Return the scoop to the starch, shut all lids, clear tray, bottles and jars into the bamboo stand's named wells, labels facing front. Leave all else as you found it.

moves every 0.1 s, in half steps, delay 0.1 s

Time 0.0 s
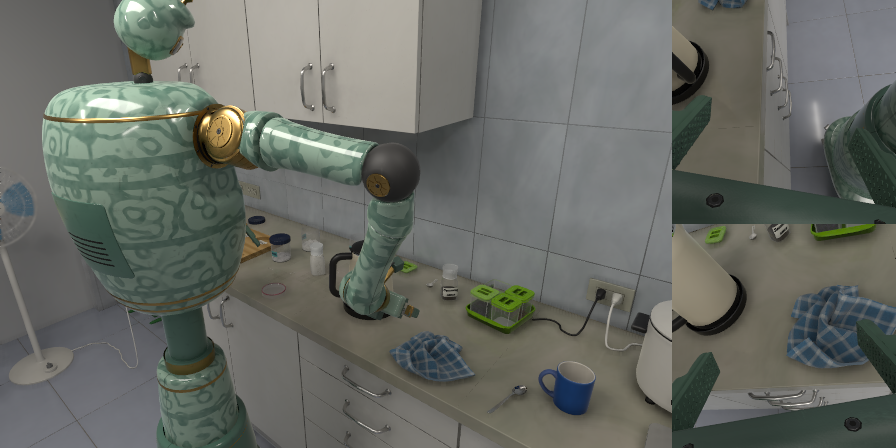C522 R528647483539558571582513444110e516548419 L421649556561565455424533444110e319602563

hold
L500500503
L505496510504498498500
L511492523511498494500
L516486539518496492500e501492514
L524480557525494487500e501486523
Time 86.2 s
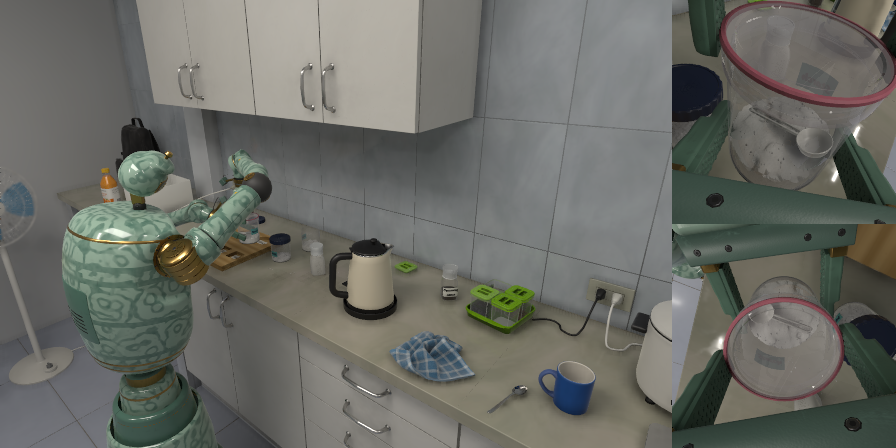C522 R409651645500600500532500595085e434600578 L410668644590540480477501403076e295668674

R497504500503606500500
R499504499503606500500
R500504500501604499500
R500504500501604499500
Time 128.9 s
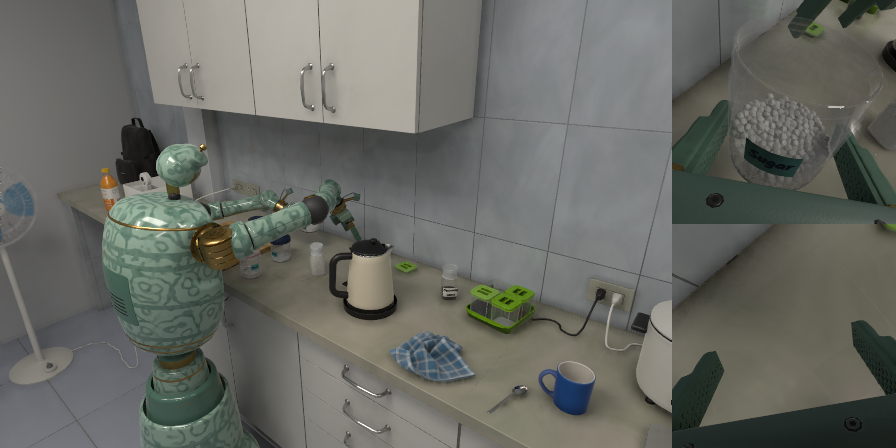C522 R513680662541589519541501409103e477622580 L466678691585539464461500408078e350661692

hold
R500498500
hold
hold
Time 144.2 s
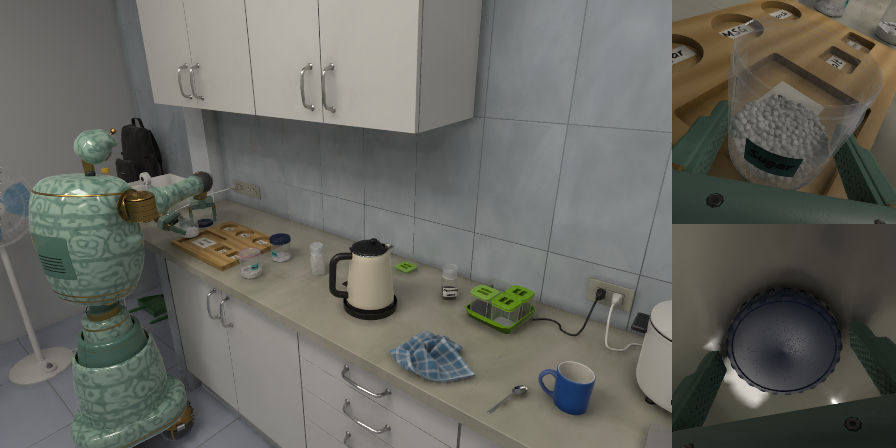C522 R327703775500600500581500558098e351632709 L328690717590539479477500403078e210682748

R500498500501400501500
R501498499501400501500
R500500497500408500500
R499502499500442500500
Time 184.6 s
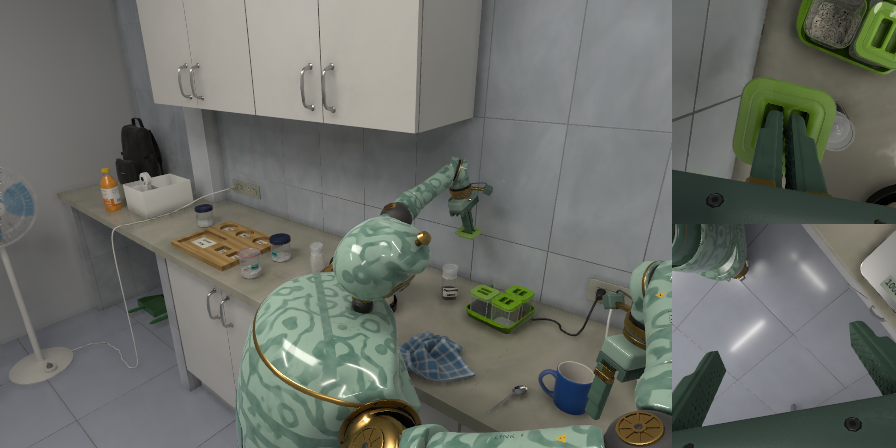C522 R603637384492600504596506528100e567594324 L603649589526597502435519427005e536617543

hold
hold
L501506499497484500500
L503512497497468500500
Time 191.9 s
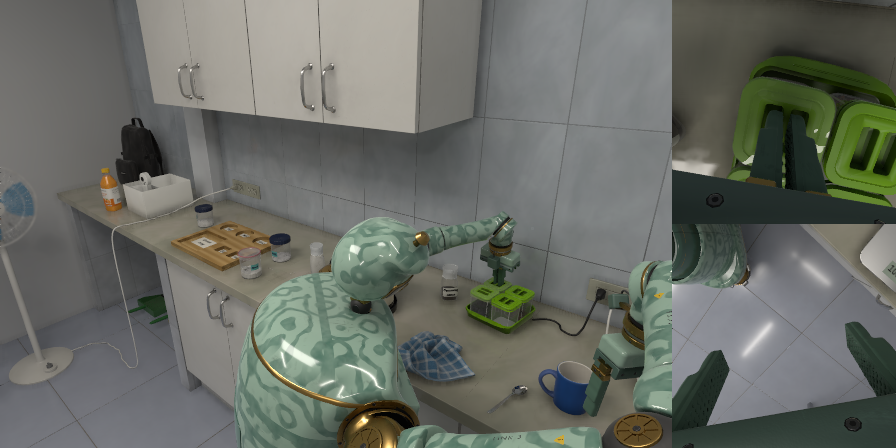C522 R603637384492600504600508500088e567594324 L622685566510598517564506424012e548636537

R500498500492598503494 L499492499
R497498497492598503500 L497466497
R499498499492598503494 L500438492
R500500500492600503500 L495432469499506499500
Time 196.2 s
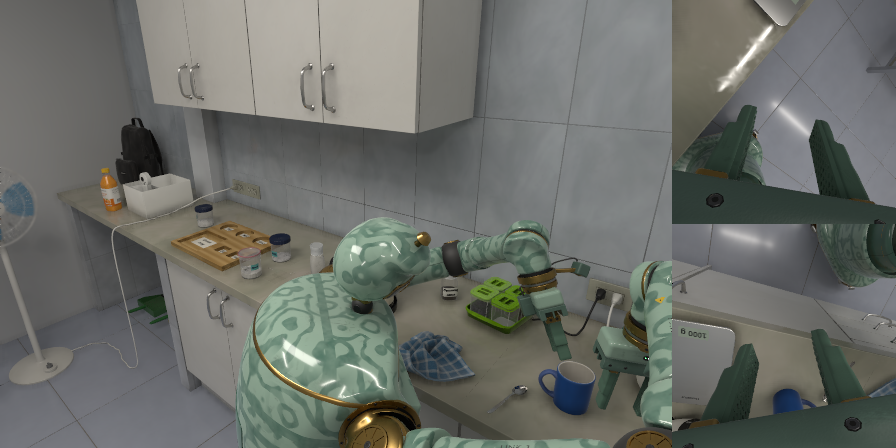C522 R603637384492600504403491523044e569598323 L600643423526589462477467408044e569630504

B501500518
B502500528
B503501537
B503501545
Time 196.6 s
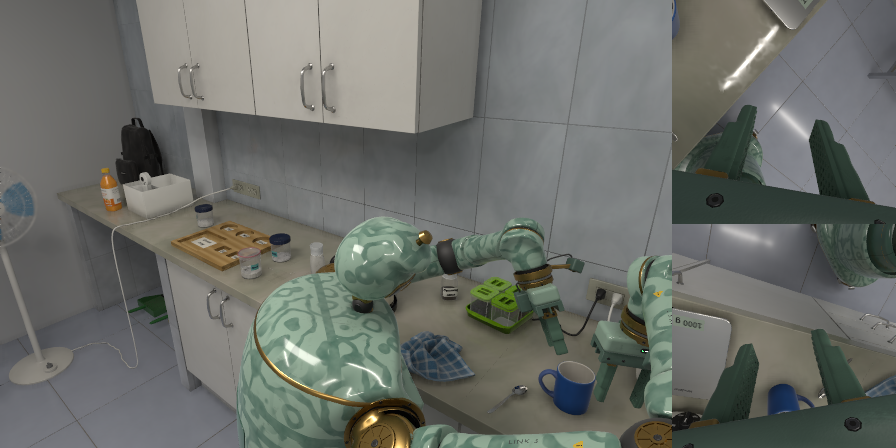C522 R605637392492600504402491517044e577598330 L600643431528589464483467407044e563630511

B504501553
B504501561
B505501567
R499500501 B505501572
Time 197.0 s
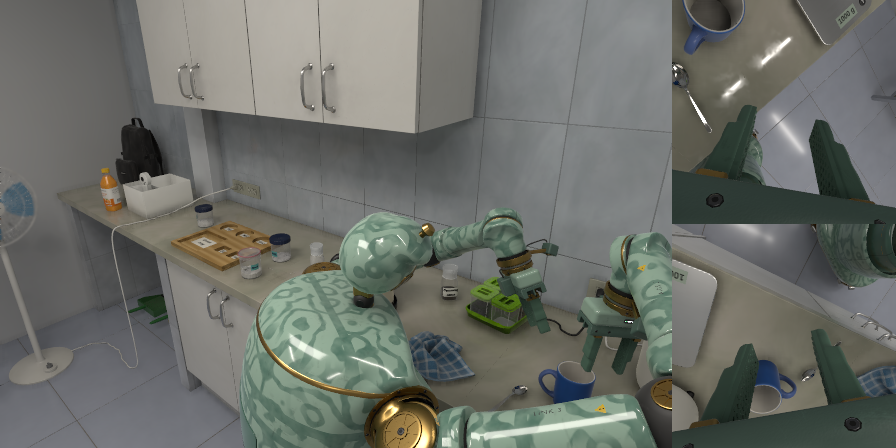C522 R609637413491600502400491501044e592598349 L597643450534589469499467405044e547630524

B506501576
B506501580
B506501582
B506502583
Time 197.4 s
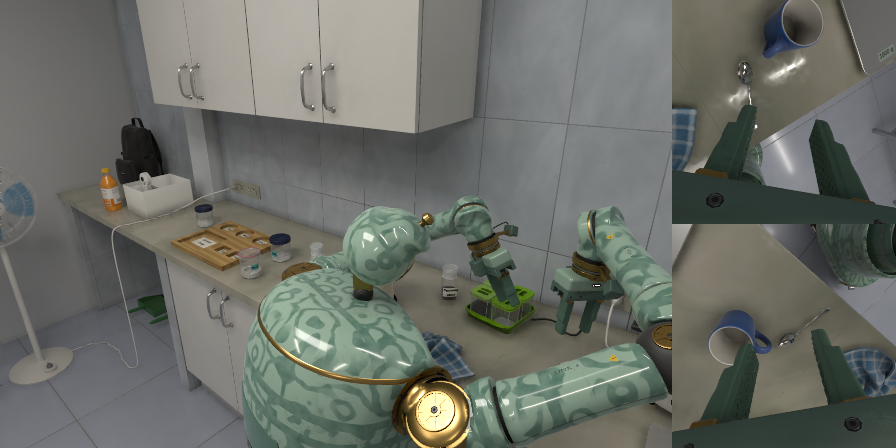C522 R609637439491600500402491481044e604599370 L590643473539589476517467407044e529630535

B506502583
B506502581
B505501579
B505501576
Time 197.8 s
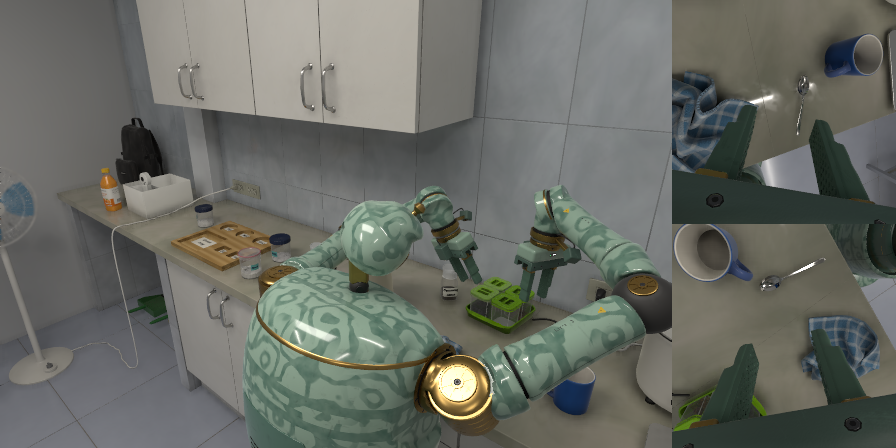C522 R601637474491600498411491456044e615598410 L573643502545589488542467415044e494630545

B505501572
B505501566
B504501559
B504501552
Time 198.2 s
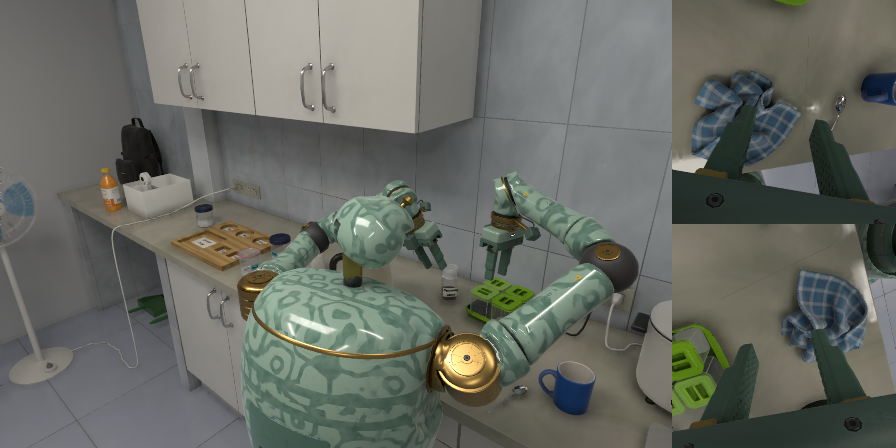C522 R590637496492600496421491440044e616598431 L557643518546589496557467425044e475630545

B503501544
B503500536
B502500526
B501500517
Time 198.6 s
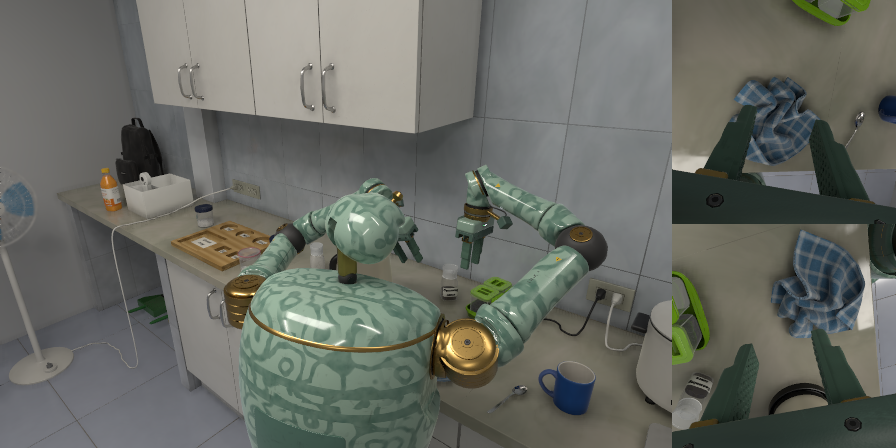C522 R578637511493600495430491429044e614598452 L543643528546589503567467434044e457630543

hold
hold
hold
hold
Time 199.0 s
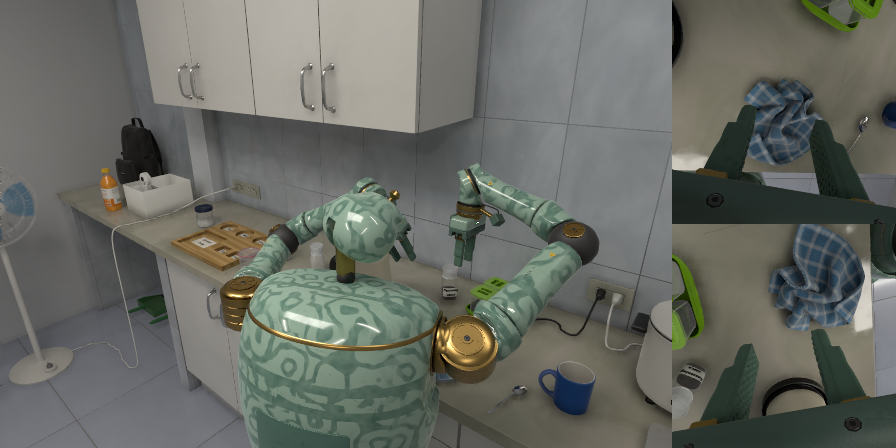C522 R577637513493600495432491427044e614598454 L541643529546589504569467435044e456630543

hold
hold
hold
R521538516501504484500
R541576532501510469500
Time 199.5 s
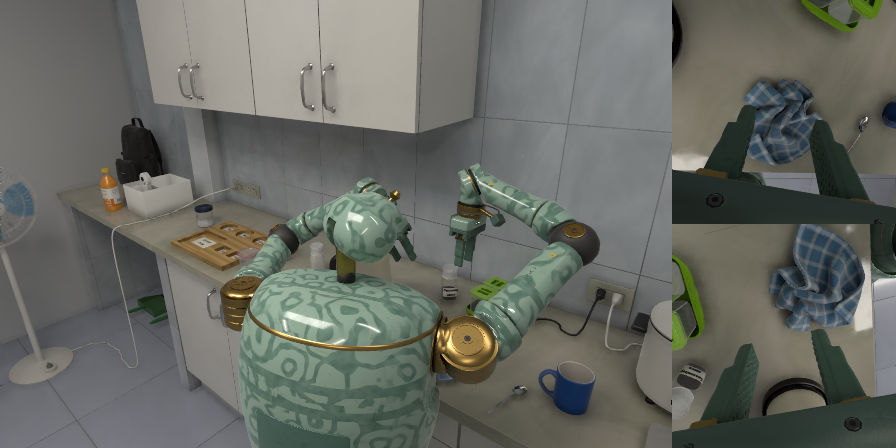C522 R577638513493600495431492428044e613599454 L541643529546589504569467435044e456630543

R550594537501512463500
R550592537502512462500
R549588536502512462500
R549588536502512462500
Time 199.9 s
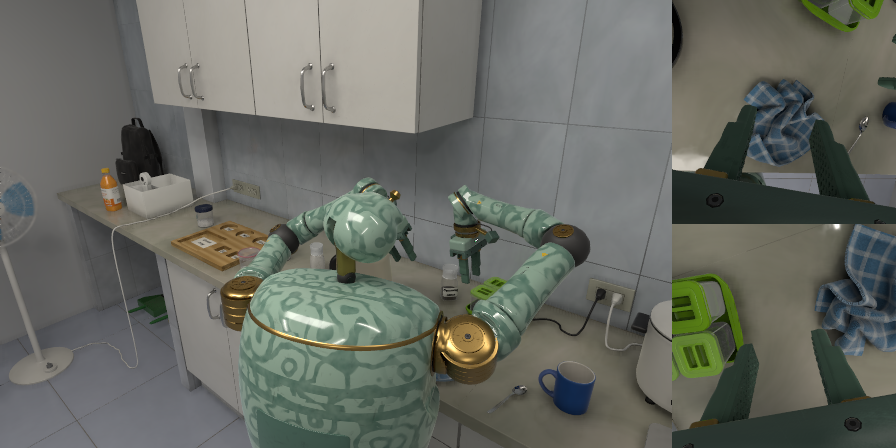C522 R587655520516598495426509433044e612603460 L541643530546589504569467435044e456630543

R550588537502512462500
R546584536502510464500
R528552522503506476500
R512518508
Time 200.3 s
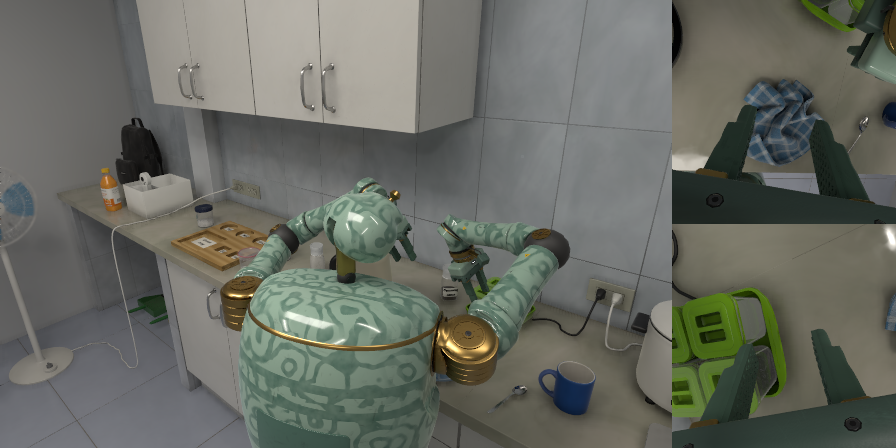C522 R597674528541591492426529440044e607609470 L541643530546589504569467435044e456630543

hold
R500498497500500500500
R499504501500500500487
R505532515
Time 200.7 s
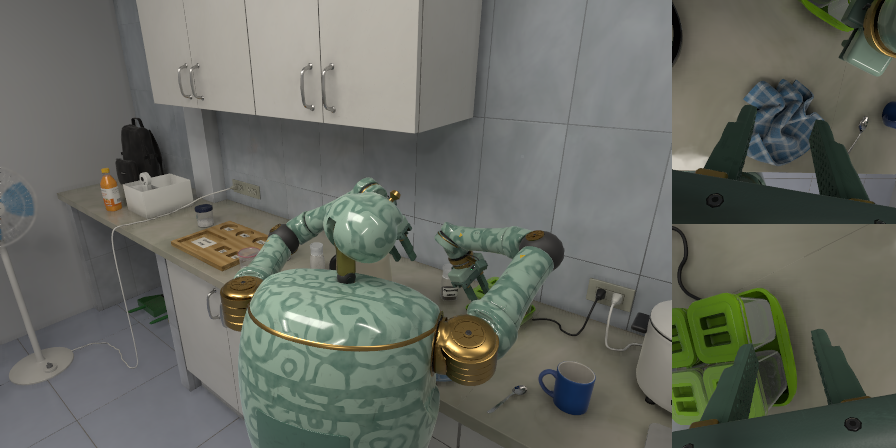C522 R598676529545589493427533440043e606611471 L541643529546589504569467435044e456630543

R513560528500502500494
R519572530
R518568524
R514556515
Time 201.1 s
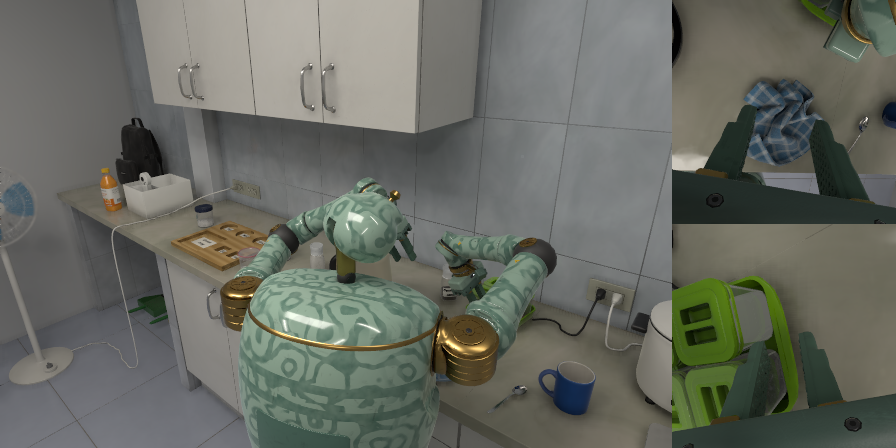C522 R601687534545589492426532441025e605618475 L541643530546589504569467435044e456630543

R510544509
R507532507
R506524505500500500475
R504512504
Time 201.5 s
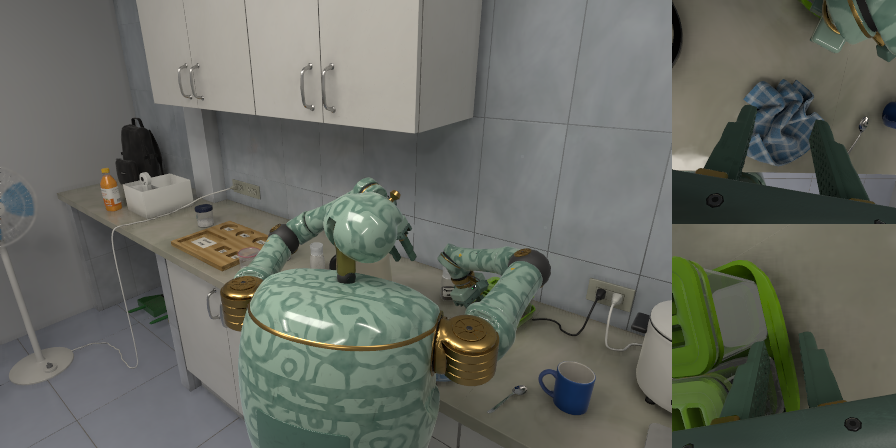C522 R604698537545589492426532441024e604626478 L541643529546589504569467435044e456630543

R503502500
R503502500
hold
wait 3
R505502486500484500500
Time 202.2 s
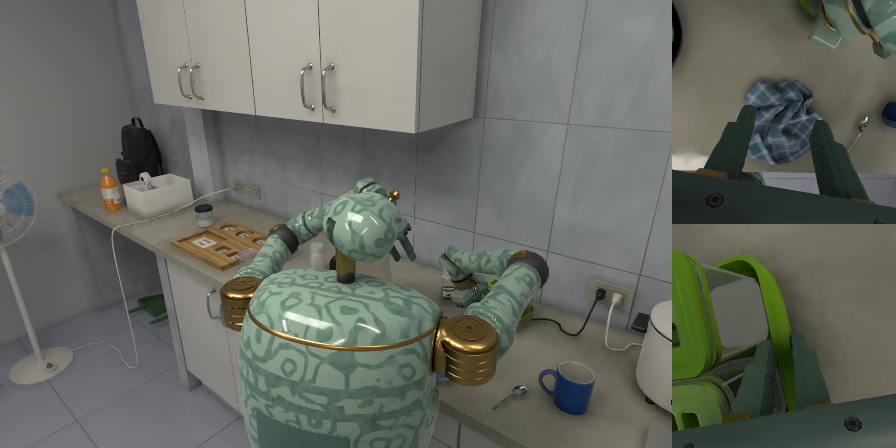C522 R604698537545589492426532441015e604626478 L541643529546589504569467435044e456630543

R507502471500470500500
R508502464500464500500
R509502463499464501500
R509502465499466501500
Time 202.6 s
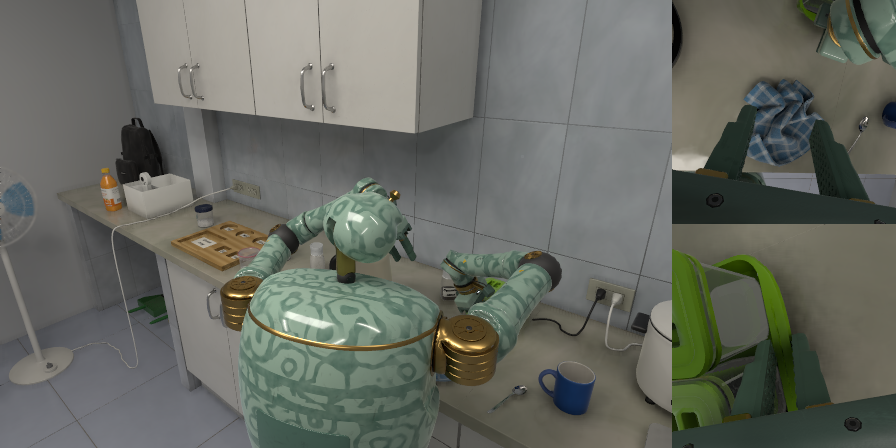C522 R605698532546589502440533427015e612624470 L541643529546589504569467435044e456630543

R509502465499464501500
R510502468499464501500
R511502470499464501500
R513502471499464501500
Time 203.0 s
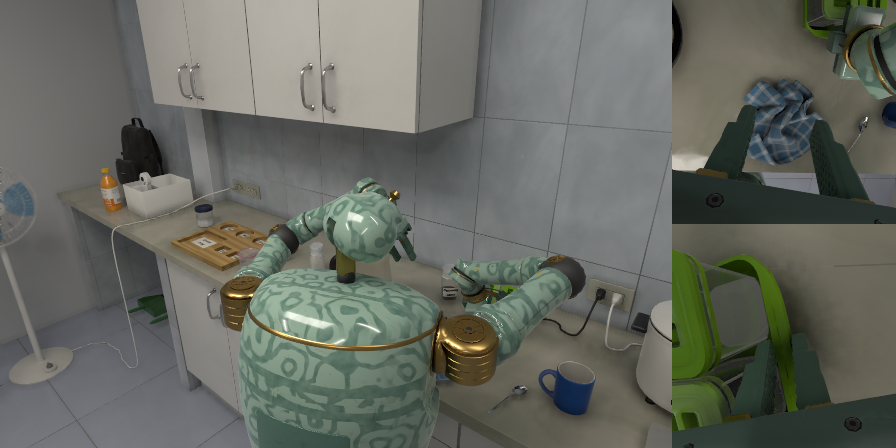C522 R607698526544589514461533414015e619623460 L541643529546589504569467435044e456630543

R511502472497464500500e524492455
R511502475497464500500
R513502477497464500500
R514502478497464500500
